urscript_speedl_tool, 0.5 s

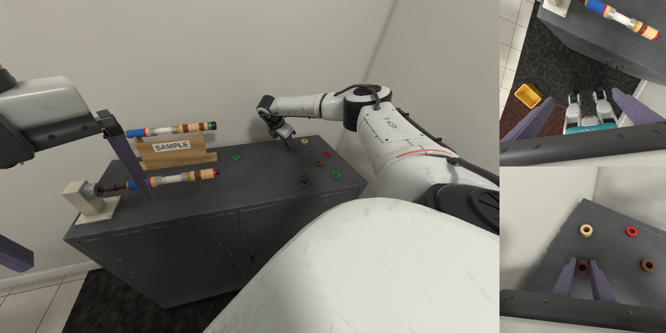R 188 439 662, 49 82 30, 51 0 -86, 30. L -214 207 129, 0 100 0, 71 0 70, 128. Head -44 40. Camera 456, 0 65 76, 100 0 0

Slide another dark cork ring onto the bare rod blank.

speedl(in_tool([-0.080, 0.054, -0.179, 0.03, -0.94, 0.20]), a=5) # right
rq_move(254) # right
speedl(in_tool([0.000, 0.000, 0.000, 0.00, 0.00, 0.00]), a=5) # left
rq_move(0) # left
set_head([0.00, 0.00])
